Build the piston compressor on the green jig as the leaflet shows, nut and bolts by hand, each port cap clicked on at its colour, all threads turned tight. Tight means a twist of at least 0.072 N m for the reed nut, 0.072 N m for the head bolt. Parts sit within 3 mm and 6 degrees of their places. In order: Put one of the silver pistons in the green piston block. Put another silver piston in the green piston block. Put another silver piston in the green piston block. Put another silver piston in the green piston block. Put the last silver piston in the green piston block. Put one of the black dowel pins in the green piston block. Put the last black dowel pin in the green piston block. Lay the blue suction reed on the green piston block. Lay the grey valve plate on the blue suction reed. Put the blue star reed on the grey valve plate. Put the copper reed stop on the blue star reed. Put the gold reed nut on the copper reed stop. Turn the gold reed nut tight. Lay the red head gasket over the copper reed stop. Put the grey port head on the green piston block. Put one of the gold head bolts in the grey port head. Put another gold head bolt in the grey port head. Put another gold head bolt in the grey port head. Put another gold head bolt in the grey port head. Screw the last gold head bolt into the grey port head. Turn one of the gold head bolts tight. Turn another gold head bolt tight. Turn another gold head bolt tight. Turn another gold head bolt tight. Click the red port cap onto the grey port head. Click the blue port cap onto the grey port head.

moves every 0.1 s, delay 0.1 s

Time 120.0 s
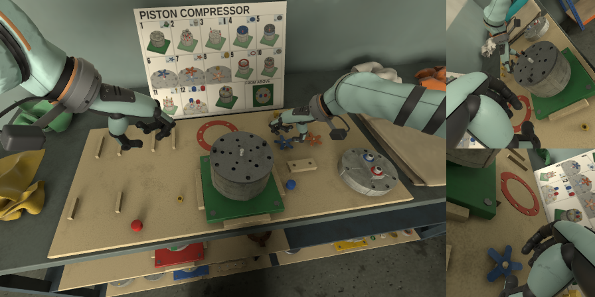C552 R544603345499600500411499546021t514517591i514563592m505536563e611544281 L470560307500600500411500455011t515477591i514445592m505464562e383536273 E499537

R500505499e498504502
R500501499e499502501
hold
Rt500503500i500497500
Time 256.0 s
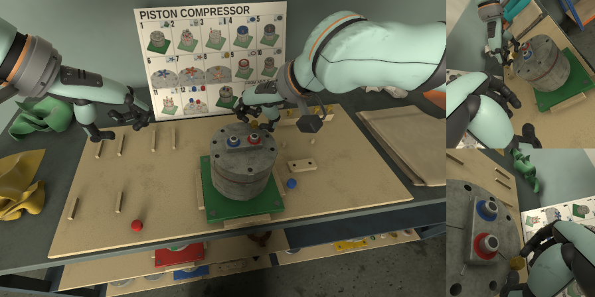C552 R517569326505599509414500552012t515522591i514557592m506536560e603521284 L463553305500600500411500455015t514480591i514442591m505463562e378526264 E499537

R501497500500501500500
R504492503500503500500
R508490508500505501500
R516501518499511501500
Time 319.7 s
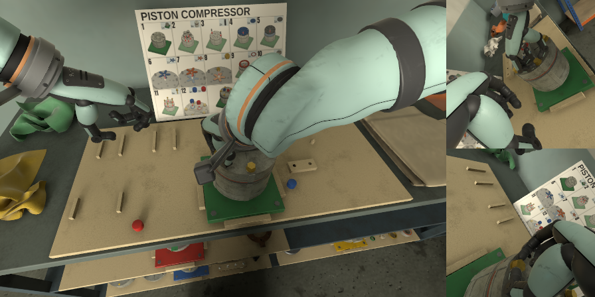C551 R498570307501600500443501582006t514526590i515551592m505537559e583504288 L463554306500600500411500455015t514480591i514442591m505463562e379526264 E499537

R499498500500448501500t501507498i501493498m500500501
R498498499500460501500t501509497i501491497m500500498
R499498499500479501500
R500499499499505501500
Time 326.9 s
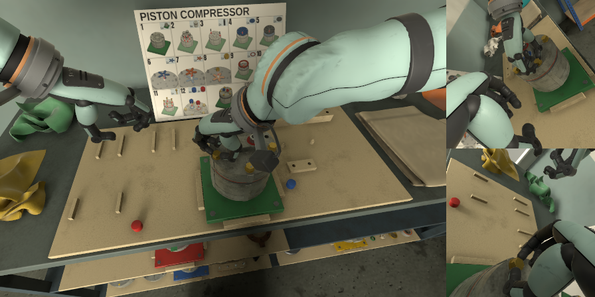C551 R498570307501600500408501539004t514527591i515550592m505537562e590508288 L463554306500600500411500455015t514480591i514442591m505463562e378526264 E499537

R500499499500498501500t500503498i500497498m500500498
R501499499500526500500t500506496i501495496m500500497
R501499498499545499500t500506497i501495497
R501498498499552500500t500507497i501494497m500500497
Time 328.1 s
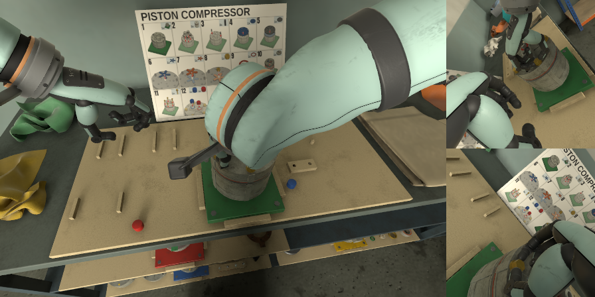C551 R498570307500600500466500594005t513526590i515550592m505537558e574493285 L463554306500600500411500455015t514480591i514442591m505463562e379526265 E499537

R501499500499446501500t501501500i500496500m500500504
R500498500500447501500t501500500
R499498499500455501500i500495500
R499498499500473501500t500502499i500499498
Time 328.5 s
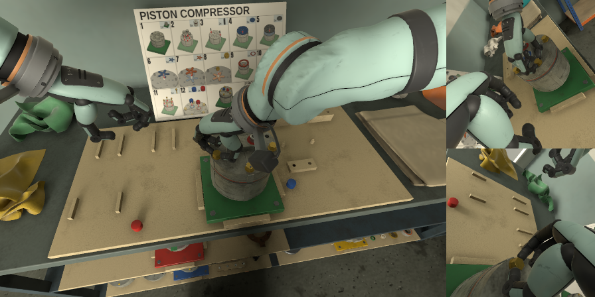C552 R498569307501600500409501541005t515525590i515550592m506537561e589506287 L463554306500600500411500455015t514480591i514442591m505463562e378526264 E499537

R500499499500488501500t500505498i501497497m500500498
Rt500507497i501495496m500500497
Rt500505499i500497499
Rt500503500i500498500m500500497
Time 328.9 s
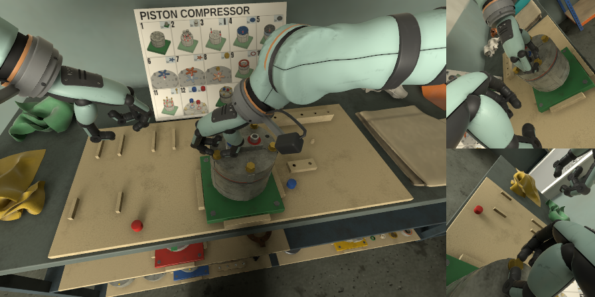C552 R498569307500600500401500516004t515527590i515549591m506537561e591512289 L463554305500600500411500455015t514480591i514442591m505463562e378526264 E499537

hold
R501499499500506500500t500503499m500500497
R501499499500525500500
R501499499500543500500m500500498
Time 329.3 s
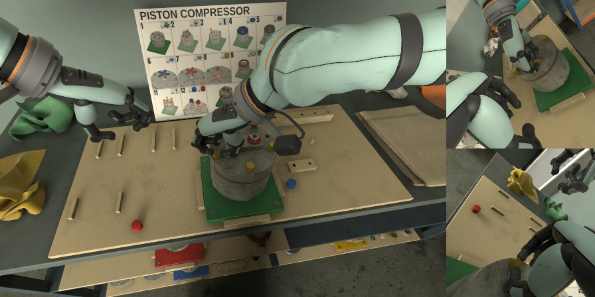C552 R498570307500600500406500533003t515527590i515549591m506537557e590508287 L463554306500600500411500455015t514480591i514442591m505463562e378526264 E499537

R501499498500550500500
R501498498500551500500t501504498i501496498m500501498
R501498498501551500500t501505498
R501498498501549500500t501504498m500500499
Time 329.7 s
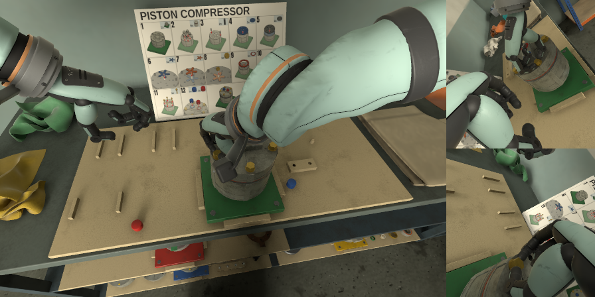C552 R498570307500600499446501584004t514527590i515549592m506537555e582497285 L463554306500600500411500455015t514480591i514442591m505463562e378526264 E499537

R501498498501533500500t500502499i500499499m500499500
Rt500499500i500501500m500499501
R500499499500484499500t500499500i499502500
R500499499500459499500t500498500i499502500
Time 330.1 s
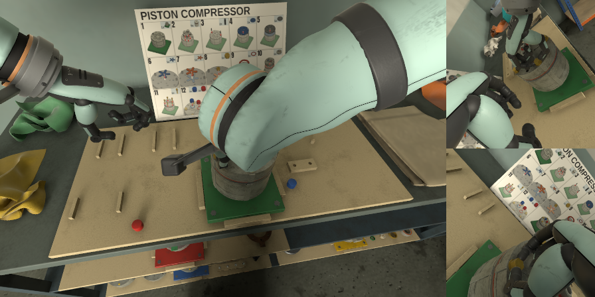C551 R499569307500600500478500598005t514526590i515550592m506537555e569488282 L463554306500600500411500455015t514480591i514442591m505463562e379526264 E499537

R501499500500449500500t500497500i499503500e547532509
R501499500500447500500t501502500i500498500m500500507
R499498499500448501500t501505500i501495500
R498498499500450502500t501504500
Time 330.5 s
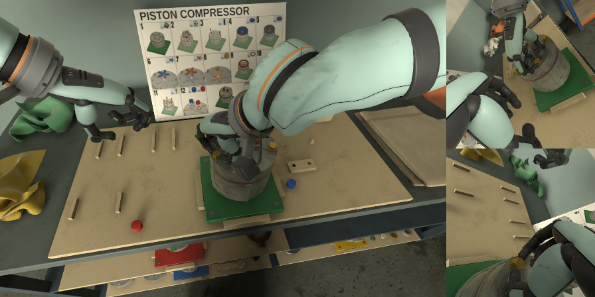C552 R498570307502600500417502556006t514525590i515551592m506536559e585500285 L463554306500600500411500455015t514480591i514442591m505463562e378526264 E499537

R499498500500465502500t500499500i500499499
R500498500500485501500t500502498i500498498
R501499499500510500500t500505497i500496497m500500497
R501499499500534500500t501507497i501495497e488466488
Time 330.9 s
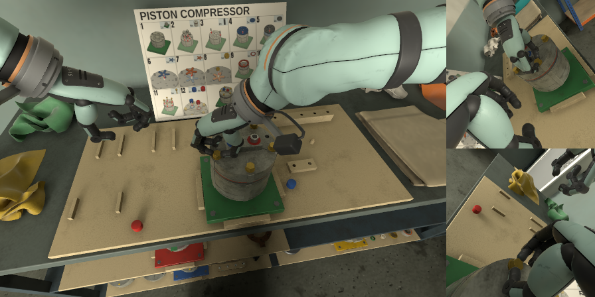C552 R498570307501600500402500521004t515526590i515549591m506537562e590510288 L463554306500600500411500455015t514480591i514442591m505463562e378526264 E499537

R501498498500545500500
R501498497500548500500t501507498i501494498m500500497
R501498498500550500500
R501498498501550500500m500500497
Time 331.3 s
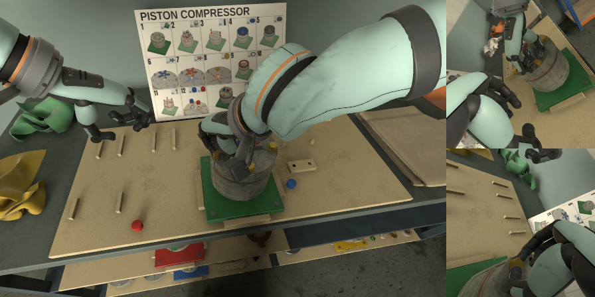C551 R498570307500600499437501578003t514527590i515549592m506537558e583496284 L463554306500600500411500455015t514480591i514442591m505463562e378526264 E499537

R501498498501543500500t501504498i501496498m500500499e453473488
R500498498501525500500t500501499i500500499m500500501
R500498498501501499500t500499500i500501500m500500502
R500499499500473499500t500499500i500502500
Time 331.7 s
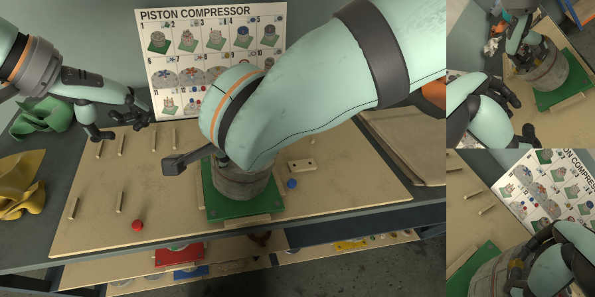C552 R499569307500600500479500598004t514527590i515550592m506537557e568485280 L463554306500600500411500455015t514480591i514442591m505463562e379526264 E499537

R500500500500454500500t500498500i500502500
R501499500500448500500t500497500i500503500
R501499500500448500500t500501500i500495500m499500504
R499498499500450501500t501500500i500495500e528538512
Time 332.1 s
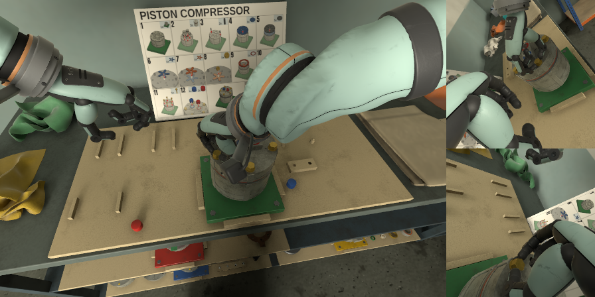C552 R498570307501600500424501565008t514524590i515552592m506537558e581495283 L463554306500600500411500455015t514480591i514442591m505463562e378526264 E499537

R499498499500455501500i500495500
R500499500500472501500t500502499i500499498m500500501
R500499499499493502500t500505498i501497497m500500499
R501499498499518501500t500507498i501495496m500500497
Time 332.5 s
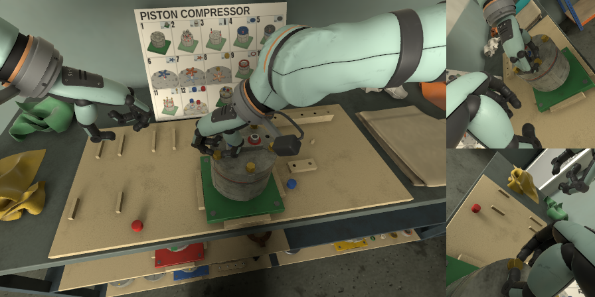C552 R498570307500600500402500520004t515526590i515549591m505536561e590509288 L463554306500600500411500455015t514480591i514442591m505463562e378526264 E499537

R502499498500538500500e483460485
R501498498500547499500t501506498i501494497m500500497
R501498498500549500500i501493497m500500497
R501498498501550500500
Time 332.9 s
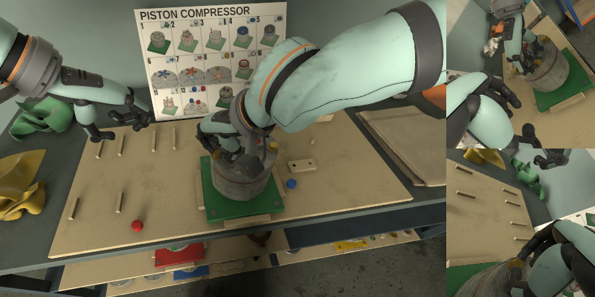C552 R498570307500600499434501575003t514527590i515549591m505536558e581493282 L463554306500600500411500455015t514480591i514442591m505463562e379526264 E499537

R501498498501550500500e449469488
R501498498501537500500t501503499i501497499
R500498498501517500500t501500500i500501500m500500501
Rt501499500
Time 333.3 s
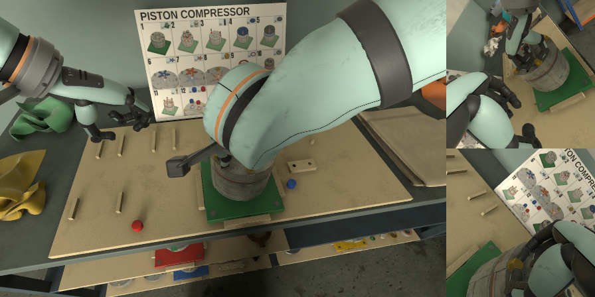C551 R499570307500600500480500598004t512526590i515549592m505536556e567484278 L463554306500600500411500455015t514480591i514442591m505463562e379526264 E499537

Rt501498500i499502500
R501499499t501498500i500502499
Rt500497500i499503500
Rt500497500i500503500
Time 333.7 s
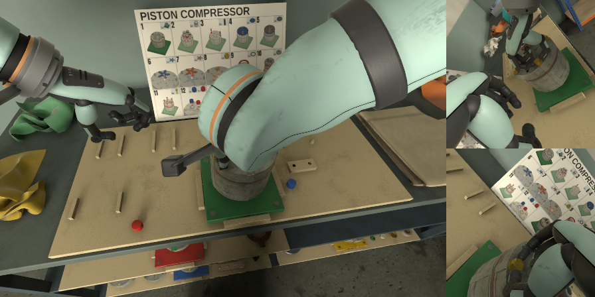C551 R499570307500600500481500598008t513524590i515552591m505536557e565483278 L463554306500600500411500455015t514480591i514442591m505463562e379526264 E499537

Rt500499500i499503500m500500501
Rt501501500m500500503
Rt501501500i500502500m500500504
Ri500501500
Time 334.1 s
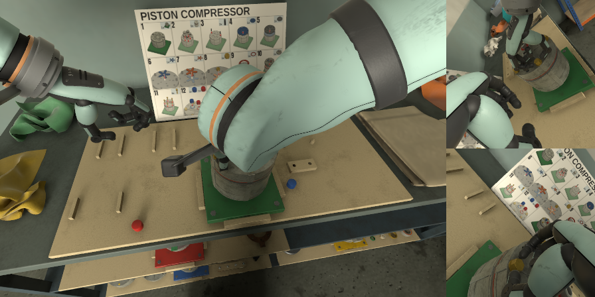C551 R499570307500600500481500598010t514523590i514555592m505536559e565483278 L463554306500600500411500455015t514480591i514442591m505463562e379526264 E499537

Rm500500502
hold
R500499499500486500500m500500501
R500499499500464500500
R502499500500452500500
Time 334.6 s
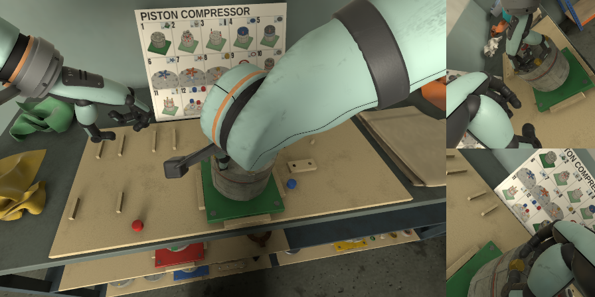C551 R498570307500600500473500596010t514523590i514556592m505536562e568485279 L463554306500600500411500455015t514480591i514442591m505463562e379526264 E499537

R502499500500451500500
R500498500500451501500e533536512
R498498500500450501500e530552519
R499498500500457501500
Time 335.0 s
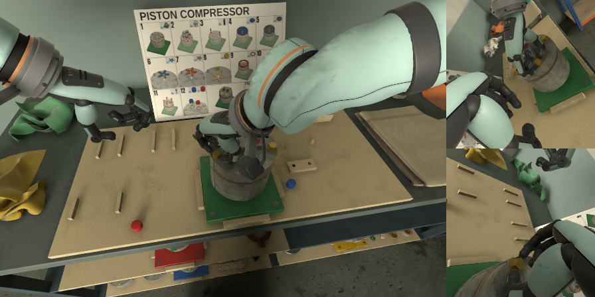C551 R498570307501600500415501553010t514523590i514556592m505536562e585498284 L463554306500600500411500455015t514480591i514442591m505463562e378526264 E499537

R501499499500477502500
hold
hold
R500498498499500500500t500504500i500496500
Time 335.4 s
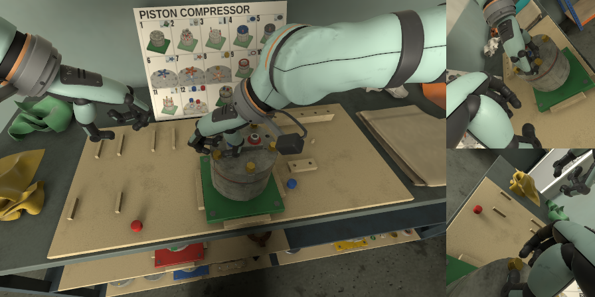C552 R498569307500600501401500516010t514523590i514556592m505536562e591510288 L463553305500600500411500455015t514480591i514442591m505463562e378526264 E499537

Rt500505500i500495500
hold
Rt500498500i501495500
Ri501495500
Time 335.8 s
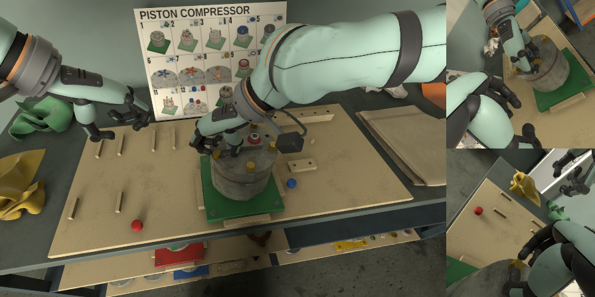C552 R498569307500600500401500516006t514526591i515552592m505536562e591510288 L463553305500600500411500455015t514480591i514442591m505463562e378526264 E499537

Ri501495500
Rt501505498i501496497
Rt501511495i501492494m500500497
R502499499500507500500t501509496i501494495
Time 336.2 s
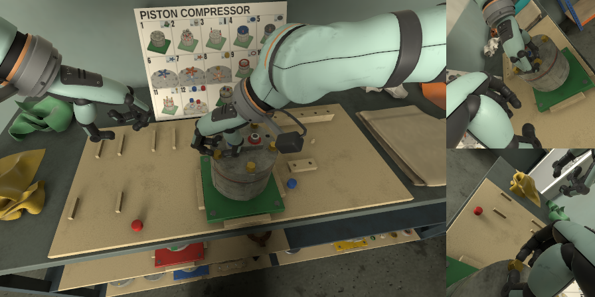C552 R498569307500600500401500516005t514525590i516548592m505536562e591510288 L463553305500600500411500455015t514480591i514442591m505463562e379526264 E499537

R502499500500526499500t501509497i501492496
R502499499500542499500m500500497e485466489
R502498498501547500500t501510496i502489494
R501498497501546500500t503512495i503487493m500500497
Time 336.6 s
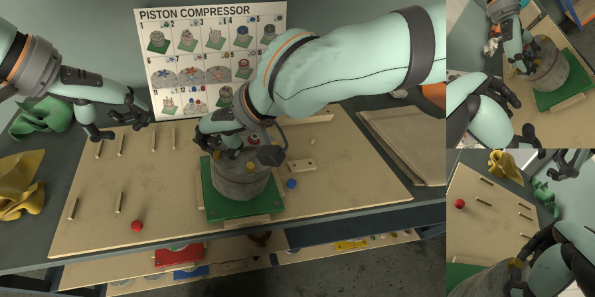C552 R498570307501600499413501550003t514526590i515549591m505536559e587502285 L463554305500600500411500455015t514480591i514442591m505463562e378526264 E499537

R501498497501541500500t503514493i503486491m500500497
R501498497501536500500t504515492i503485490
R501498497501532500500t504517491i504483488m500500498
R500498497500525500500m500501498
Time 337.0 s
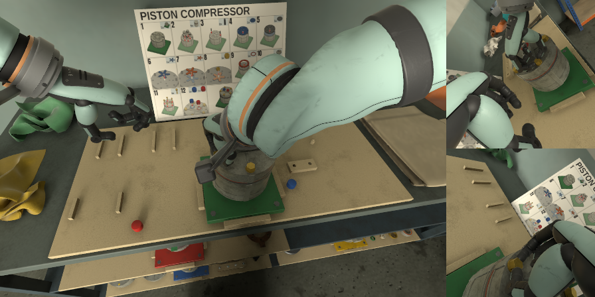C552 R499570307500600500459500591003t513527590i515548592m505536555e575491282 L463554306500600500411500455015t514480591i514442591m505463562e379526264 E499537

R500498497500513500500
Rt503511495i502489493
Rt501502499i500498499m500499501
R500499498t501499500i499501500
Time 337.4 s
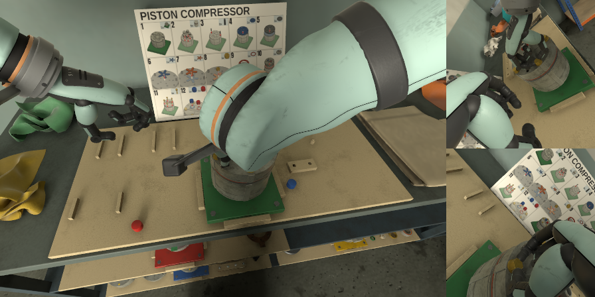C552 R499570307499600500481500598003t511527590i516548592m505537553e568487281 L463554306500600500411500455015t514480591i514442591m505463562e379526264 E499537

R499499498500500499500t500498500i497502500
Rt501497500i499502500
Rt500497500i499503500
Rt501495500i499506499m500500503
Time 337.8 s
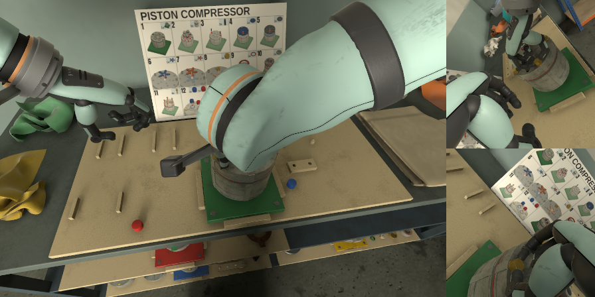C551 R499570307500600500481500598005t512525590i515550592m505536554e567487281 L463554306500600500411500455015t514480591i514442591m505463562e379526264 E499537

Rt501498500m500500505
Rt502500500m500500505
Ri500501500m500500505
hold
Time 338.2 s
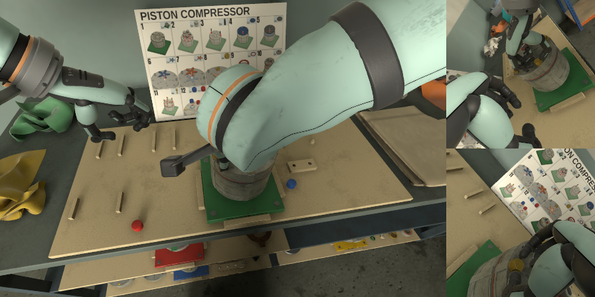C551 R499570307500600500481500598011t513522590i514556591m505536559e567487281 L463554306500600500411500455015t514480591i514442591m505463562e379526264 E499537

hold
R501499499500478500500t501500500m500501501
R500499500500455500500
R502499500500448501500
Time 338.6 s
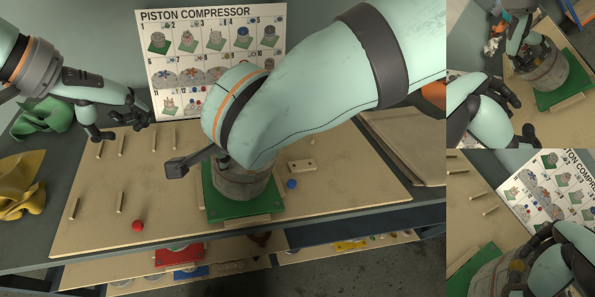C551 R499570307501600500459501591011t514523590i514556591m505536562e578493284 L463554306500600500411500455015t514480591i514442591m505463562e379526265 E499537

R502499500500448501500
R499498500500449501500e528537510
R498498499500451501500
R499498499500466502500
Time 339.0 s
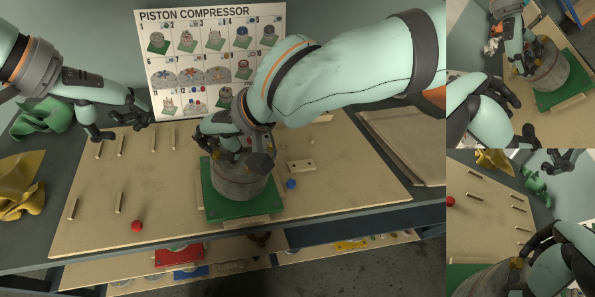C552 R498570307501600500411501545011t515523590i514556591m505537562e588504286 L463554306500600500411500455015t514480591i514442591m505463562e378526264 E499537

hold
hold
R500499498500500500500t500502500i500498500
Rt500505500i500495500
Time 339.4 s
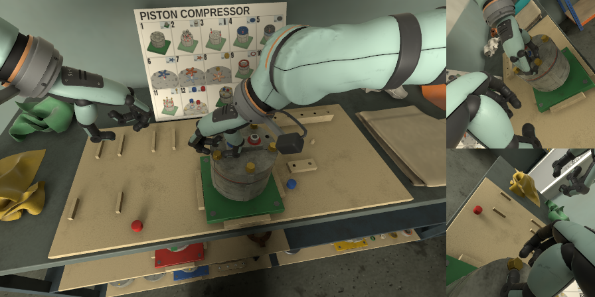C552 R498570307500600500401500516011t515523590i514556591m505537562e591512289 L463554306500600500411500455015t514480591i514442591m505463562e378526264 E499537

hold
Ri501495500
Rt500497500i501495500
Ri501495500
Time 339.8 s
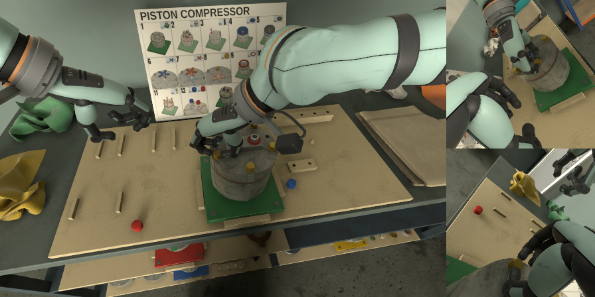C552 R498570307500600500401500516005t515526590i515551592m505537562e591512289 L463554306500600500411500455015t514480591i514442591m505463562e378526264 E499537

Ri501495500
Rt500505498i500495497
Rt501513495i502490493m500500497
Rt502519491i503485488
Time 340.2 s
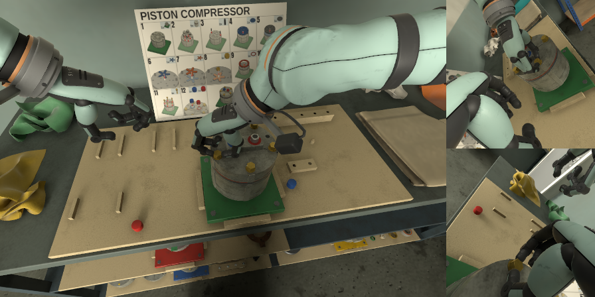C552 R498570307500600500401500516005t515524590i516547592m505537562e591512289 L463554306500600500411500455015t514480591i514442591m505463562e379526264 E499537

Rt502518490i503484488
R502499499500509500500t502518490m500500497
R502499499500521500500i503484489
R502499499500526500500m500500497
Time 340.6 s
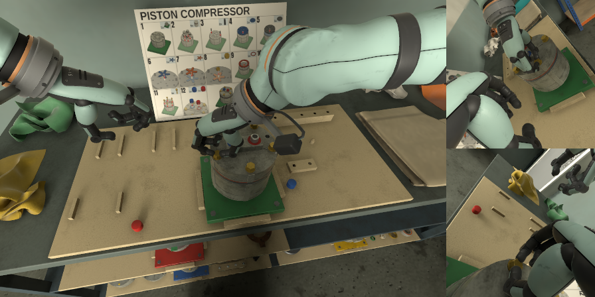C552 R498570307500600500402500522002t514527590i516547591m505537559e591510288 L463554306500600500411500455015t514480591i514442591m505463562e379526264 E499537

R502499499500527500500i503483488m500500497
R502499500500526500500
R502500500500525500500
R503500500500524500500t506518489m500500498
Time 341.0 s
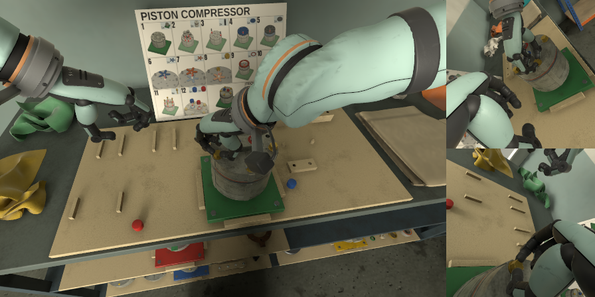C551 R498569308500600500418500558002t511527591i516547592m505537555e587501285 L463554306500600500411500455015t514480591i514442591m505463562e379526265 E499537

R503500500501522500500
R503500500501515500500
Rt508517491i502485490m500501499
Rt504507497i501493496
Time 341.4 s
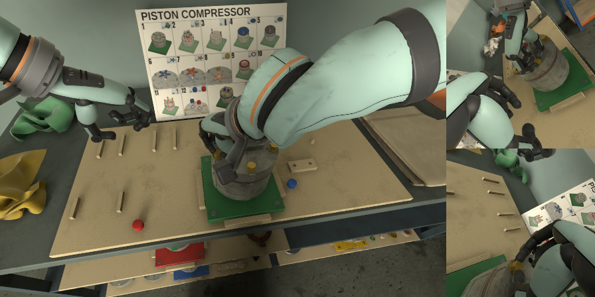C551 R498569308500600500439499579002t509527590i516547592m505537553e582496284 L463554306500600500411500455015t514480591i514442591m505463562e379526265 E499537

Rt501500500i499500500m500500501
Rt500499500i499501500
Rt500498500i499502500
Rt500497500i500502500
